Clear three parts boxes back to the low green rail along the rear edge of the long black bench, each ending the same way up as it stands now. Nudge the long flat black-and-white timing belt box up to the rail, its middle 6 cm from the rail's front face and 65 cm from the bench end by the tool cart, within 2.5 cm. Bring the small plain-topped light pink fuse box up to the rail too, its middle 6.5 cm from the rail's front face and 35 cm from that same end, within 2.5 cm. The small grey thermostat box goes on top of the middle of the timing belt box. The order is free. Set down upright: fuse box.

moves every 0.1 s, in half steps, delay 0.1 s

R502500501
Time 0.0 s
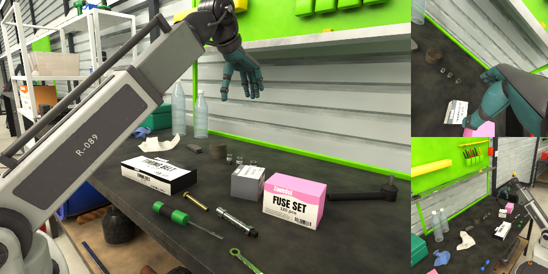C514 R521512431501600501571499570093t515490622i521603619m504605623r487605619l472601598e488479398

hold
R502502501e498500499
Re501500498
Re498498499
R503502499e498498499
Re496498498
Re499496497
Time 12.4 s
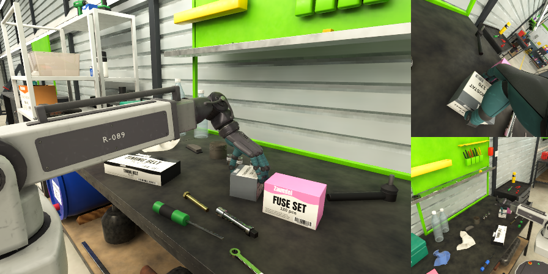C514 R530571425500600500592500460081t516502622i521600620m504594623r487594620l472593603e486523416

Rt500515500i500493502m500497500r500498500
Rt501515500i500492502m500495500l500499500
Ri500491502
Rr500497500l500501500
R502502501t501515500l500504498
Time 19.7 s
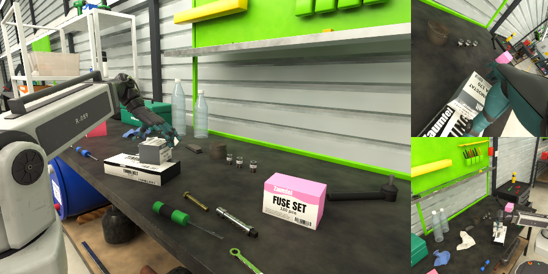C514 R453556462500600500596500474093t515463605i526636597m504616616r487616613l461622579e422513441

R469440516510494507500m500495502r500494503
R444448525514492512500i500501499m500495502r500494503
R426464530517492515500i500501499m500495502r500494502
R417480534517492520500m500495502r500494502
R415492535514494525500i500501499m500495502r500494502
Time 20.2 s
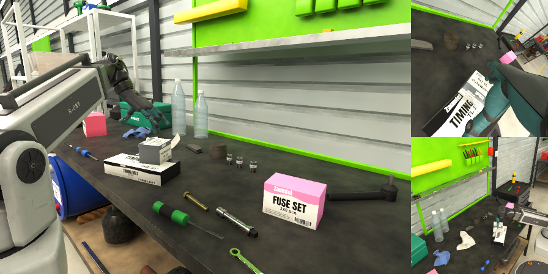C514 R436542469488599512597514481093t515463605i526638594m504608619r487606617l461622579e413498440

R414502537510496528500m500495502
R412512536507498530500i500501499m500495502r501496501
R413520534504500531500m500495501
R416528533502502535500m500494501
R416532533500502536500m500494501
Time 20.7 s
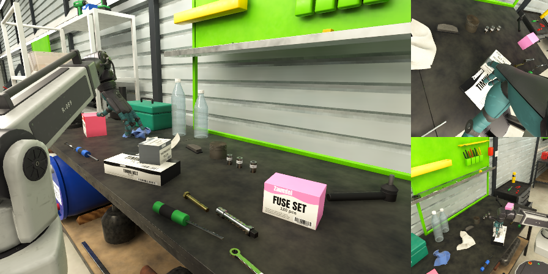C514 R410546478462591517590541483093t515463605i526640593m504600622r488600619l461622579e405498446

R416534531498504535500
R422534529496506534500
R433530526494506529500
R450524519495504522500
R467516512498504517500
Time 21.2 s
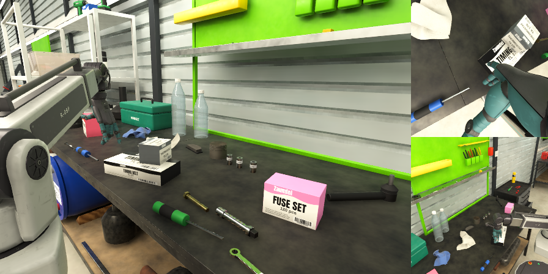C514 R390553484441579516576561478093t515463605i526640593m504596623r488600619l461622579e400503454

R483508507499502511500
R496504503
hold
hold
R504524502
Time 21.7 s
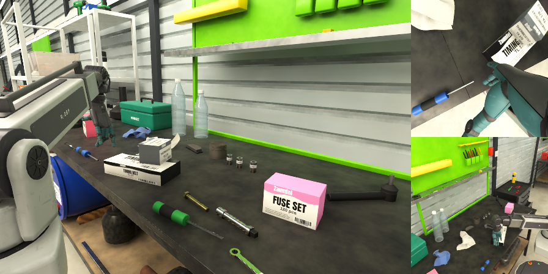C514 R386555485436575516572565477093t515463605i526640593m504596623r488600619l461622579e400505456

R504546502
R506554501
R508554497
R515542492
R523524490
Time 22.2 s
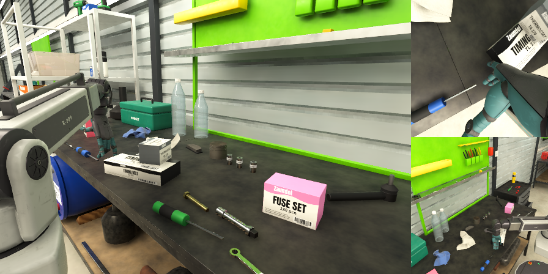C514 R387568485436575516572566477093t515463605i526640593m504596623r488600619l461622579e401516455

R522512491
R517502493
R514498494
R516498495
R522500491500498500500l499501498
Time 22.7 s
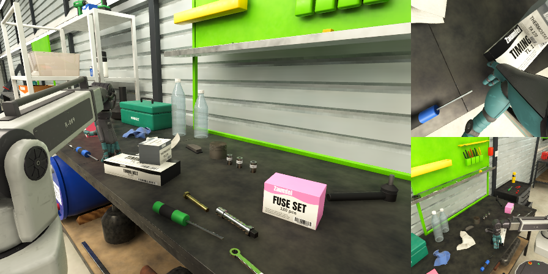C514 R391569483436575516572566477093t515463605i526640593m504596623r488600619l462621581e404517453

R531500489l499501498
R540500484500498500500l500501498
R547498479500496500500l501501498
R549498478500496500500l501501498
R549500478500496500500l502501499
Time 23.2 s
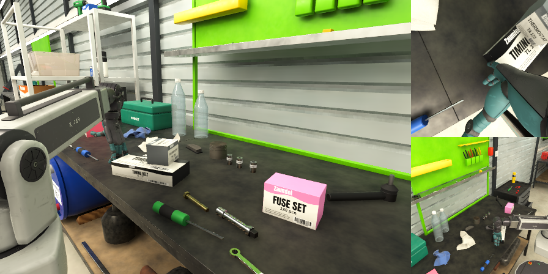C514 R401569479436575515572566478093t515463605i526640593m504596623r488600619l462620581e411517450

R548500477498494499500i501501499l502499502
R549500476
R549500476500496500500i501502497l500499502
R550500476500494500500i500503496l498500500
R549498478i499503496l497502497
